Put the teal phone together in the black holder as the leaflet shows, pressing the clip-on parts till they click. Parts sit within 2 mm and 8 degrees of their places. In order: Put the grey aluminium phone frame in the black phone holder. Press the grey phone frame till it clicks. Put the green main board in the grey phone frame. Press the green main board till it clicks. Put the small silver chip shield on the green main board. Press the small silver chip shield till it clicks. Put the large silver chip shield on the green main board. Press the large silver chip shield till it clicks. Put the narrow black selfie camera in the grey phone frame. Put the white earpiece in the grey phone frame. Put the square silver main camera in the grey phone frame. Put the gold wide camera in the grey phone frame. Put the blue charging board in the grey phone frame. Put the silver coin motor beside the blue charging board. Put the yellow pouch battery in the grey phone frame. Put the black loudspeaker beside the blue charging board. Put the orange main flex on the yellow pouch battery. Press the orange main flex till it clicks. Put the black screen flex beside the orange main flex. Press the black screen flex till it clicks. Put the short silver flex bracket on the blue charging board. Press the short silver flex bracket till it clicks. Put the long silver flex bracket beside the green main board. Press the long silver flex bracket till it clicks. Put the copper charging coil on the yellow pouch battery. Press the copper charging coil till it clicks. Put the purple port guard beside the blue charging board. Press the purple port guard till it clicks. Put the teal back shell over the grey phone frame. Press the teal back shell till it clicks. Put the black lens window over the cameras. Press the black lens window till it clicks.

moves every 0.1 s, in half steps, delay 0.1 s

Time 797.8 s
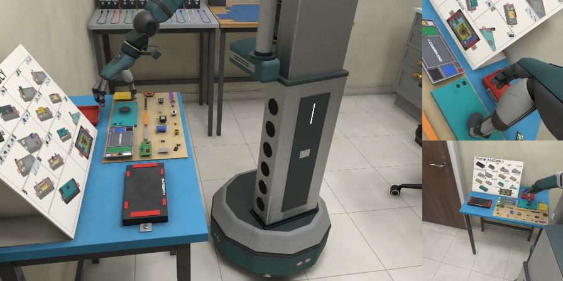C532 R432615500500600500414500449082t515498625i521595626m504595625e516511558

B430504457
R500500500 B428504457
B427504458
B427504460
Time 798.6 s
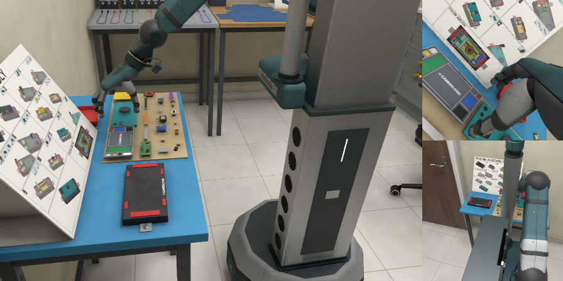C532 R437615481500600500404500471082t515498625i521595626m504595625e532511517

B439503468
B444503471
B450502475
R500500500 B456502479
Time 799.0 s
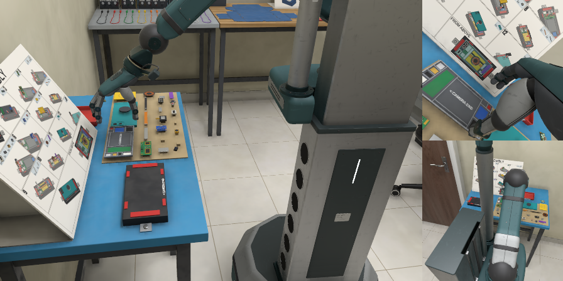C532 R438615472500600500402500481082t515498625i521595626m504595625e536511497

B463502482
R501500498 B470501485
B478501491
B486501494
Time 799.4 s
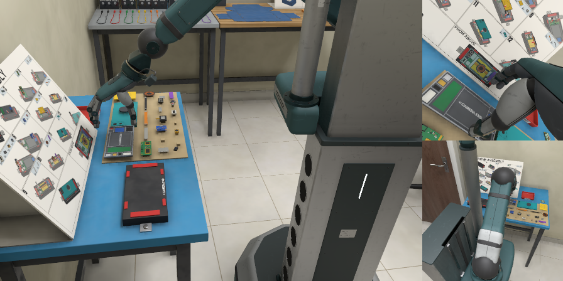C532 R438615465500600500401500486082t515498625i521595626m504595625e537511485

hold
hold
hold
hold
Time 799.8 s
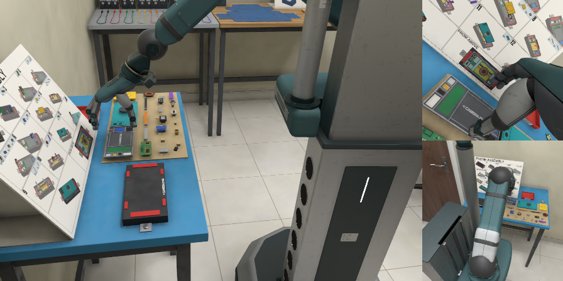C532 R438615464500600500401500486082t515498625i521595626m504595625e537511482

hold
hold
hold
hold
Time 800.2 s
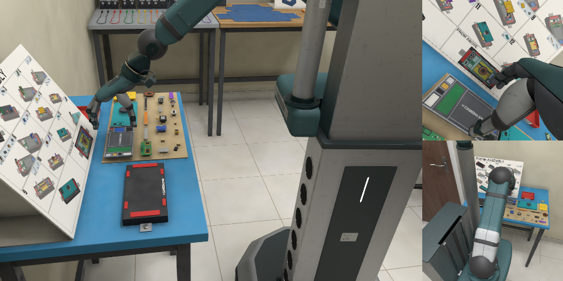C532 R438615464500600500401500486082t515498625i521595626m504595625e537511482

hold
R507516498 B500500500
R511534497500498500500
R514546496
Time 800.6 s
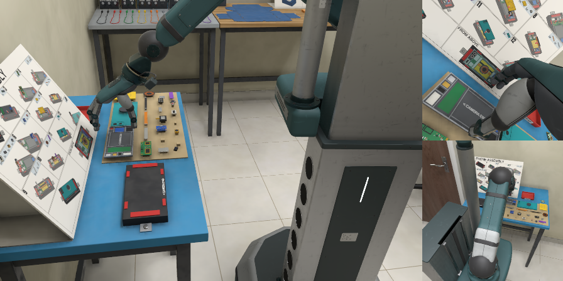C532 R439617464500600500401500486082t515498625i521595626m504595625e537511482

R511548497502498501500
R509538499
R503522499
R501508498500500500500
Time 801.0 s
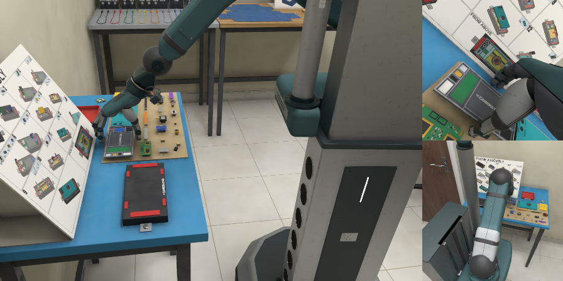C532 R441626464500600501401500485082t515498625i521595626m504595625e535515481

R500502500
Rt500504500i500497500m500495500
hold
Rt500504500m500495500
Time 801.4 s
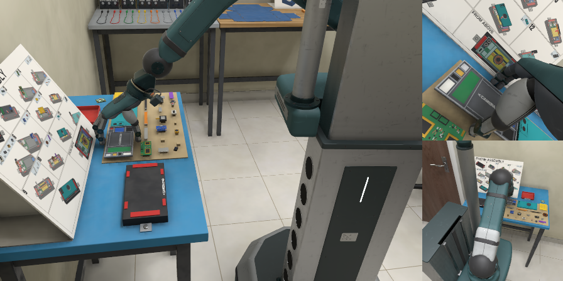C532 R441626464500600501401500485078t515500625i521593626m504593625e534515481

Rt500504500i500497500m500495500
Rt500504500m500495500
Rt500504500i501497500m500495500
Rt500499500i501497500m500501500
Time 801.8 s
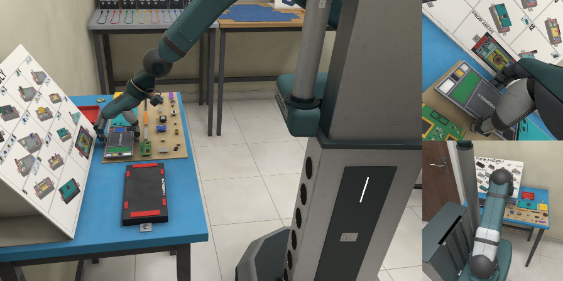C532 R441626464500600501401500485070t515504625i521590626m504588626e534515481

hold
Ri500497500
Rt500503500i500501500m500499500
Rt500507500i499498500m500497500
Rt500509500i499497500
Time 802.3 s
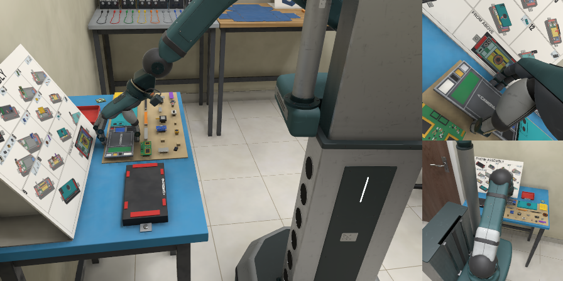C532 R441626464500600501401500485070t516503625i521589626m504589626e534515481

Ri500495500m500496499
Ri500495500
Rm500496499
Rm500496500
Rt500508500
R500496500
R502482501
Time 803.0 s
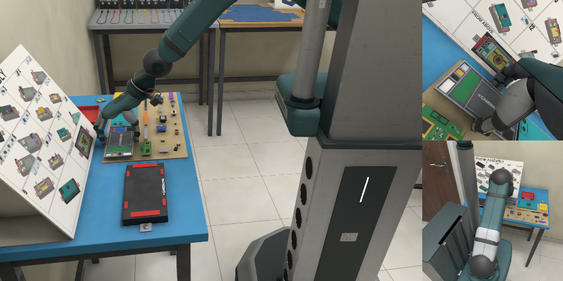C532 R441626464500600501401500485068t516505624i521588626m504588625e534515481

R507468504
R532468518500502500500
R557478532501504498500
R574486544501506498500
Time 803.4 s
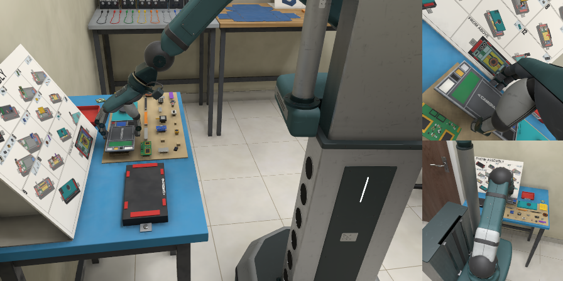C532 R443622465500600501401500485068t516505624i521588626m504588625e537511482

R578490545500506500500
R569494540500506500500
R551496531501504498500
R528498517501502498500
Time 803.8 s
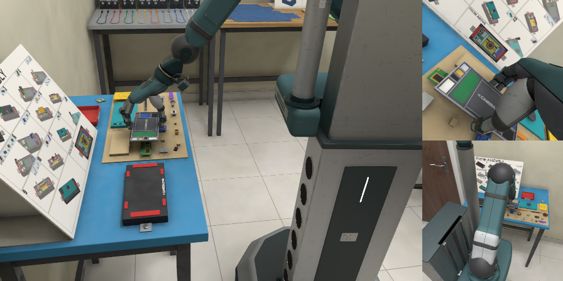C532 R459619474499600501401500490068t516505624i521588626m504588625e546502486

hold
hold
R499500502
hold
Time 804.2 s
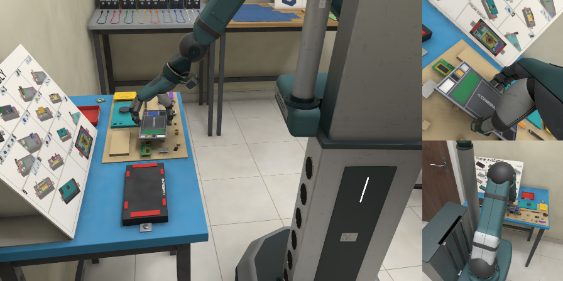C532 R462619476500600501400500491068t516505624i521588626m504588625e548500486

hold
B497500501
B487500502
B473500505
